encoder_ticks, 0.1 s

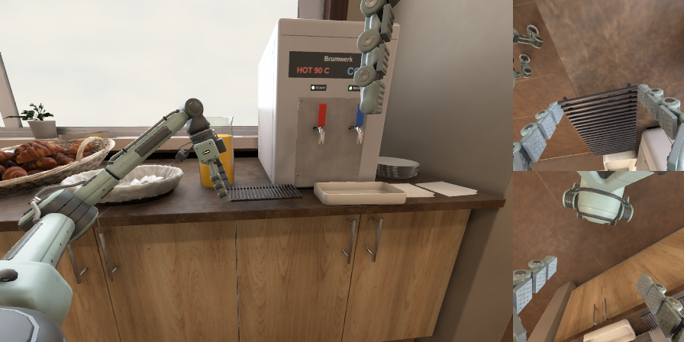R joints 154 14 -99 86 -28 102 -107, 332 31 256, 0 0 -100, 0 100 0, 116. L joints 60 76 -25 91 94 -109 -29, 507 472 39, 25 -23 -94, 69 73 0, 109. Torso joints 195. Camera 140 59 254, 75 61 -26, 63 -77 0
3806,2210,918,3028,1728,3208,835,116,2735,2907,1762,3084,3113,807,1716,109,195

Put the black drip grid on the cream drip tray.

3805,2211,917,3028,1728,3208,835,116,2847,2867,1685,3069,3100,787,1776,93,195
